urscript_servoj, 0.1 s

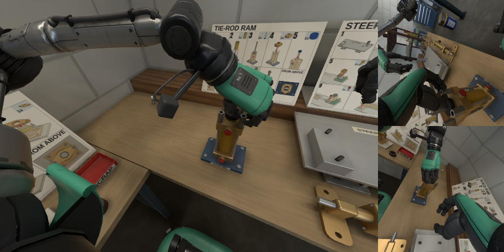R joints 110 66 -69 108 119 -83 -21, 442 -183 1121, 1 0 -100, 34 94 1, 26, tips 14 26 124, 24 67 125, 6 67 125, -10 40 66, -21 39 59. L joints 131 54 -100 130 103 -47 -32, 413 22 1046, 51 -3 -86, 17 98 6, 10, tips 17 -34 124, 25 -60 126, 7 -57 126, -10 -41 58, -22 -40 53. Torso joints 205. Base. Head 24 36. Camera 154 36 1255, 63 33 -71, 40 -91 -7
servoj([1.9266, 1.1472, -1.1993, 1.8837, 2.0696, -1.4439, -0.3737]) # right
rq_move(187) # right
set_thumb([0.014, 0.026, 0.124]) # right
set_index([0.024, 0.067, 0.125]) # right
set_middle([0.006, 0.067, 0.125]) # right
set_ring([-0.010, 0.040, 0.066]) # right
set_little([-0.021, 0.039, 0.059]) # right
servoj([2.2841, 0.9350, -1.7493, 2.2704, 1.7942, -0.8232, -0.5582]) # left
rq_move(229) # left
set_thumb([0.017, -0.034, 0.124]) # left
set_index([0.025, -0.060, 0.126]) # left
set_middle([0.007, -0.057, 0.126]) # left
set_ring([-0.010, -0.041, 0.058]) # left
set_little([-0.022, -0.040, 0.053]) # left
set_torso([0.205])
set_base([0.000, 0.000, 0.0000])
set_head([0.4204, 0.6297])

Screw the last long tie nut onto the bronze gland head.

servoj([1.9245, 1.1481, -1.2003, 1.8834, 2.0694, -1.4426, -0.3759]) # right
set_thumb([0.015, 0.026, 0.124]) # right
set_ring([-0.010, 0.040, 0.065]) # right
servoj([2.3961, 0.8377, -1.8109, 2.3237, 1.5272, -0.8969, 0.0144]) # left
rq_move(221) # left
set_thumb([0.017, -0.032, 0.123]) # left
set_index([0.025, -0.062, 0.125]) # left
set_middle([0.007, -0.058, 0.125]) # left
set_ring([-0.010, -0.041, 0.059]) # left
set_little([-0.021, -0.040, 0.053]) # left
